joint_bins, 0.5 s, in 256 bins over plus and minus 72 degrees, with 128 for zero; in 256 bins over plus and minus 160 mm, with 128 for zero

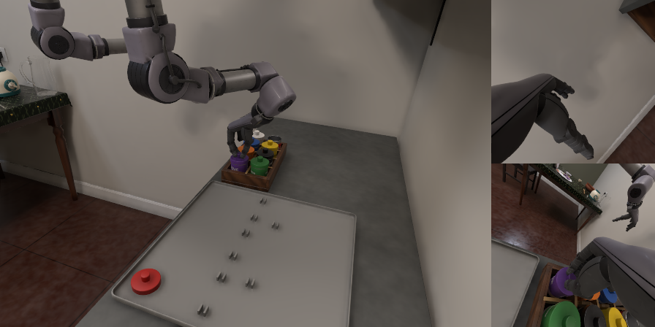R joints -1 3 89 40 -94 -99, 343 -190 89, 1 1 -100, -17 99 1, 8, tips 15 34 124, 21 57 125, 5 58 125, -12 43 56, -28 40 51. L joints -5 12 95 152 55 -158, 456 348 131, 1 45 -89, -96 -26 -14, 96, tips 15 12 123, 26 -105 124, 5 -106 125, -16 -106 122, -40 -102 103. Torso joints 702. Base. Camera -246 -785 503, 64 61 -47, 71 -70 5

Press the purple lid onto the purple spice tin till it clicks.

128 128 131 129 126 130 32 125 104 138 129 142 133 128 139 133 128 128 128 128 128 128 128 128 128 128 128 128 255 128 128 128 128 128 128 128 128 128 128 128 128 128 128 128 129 128 128 128
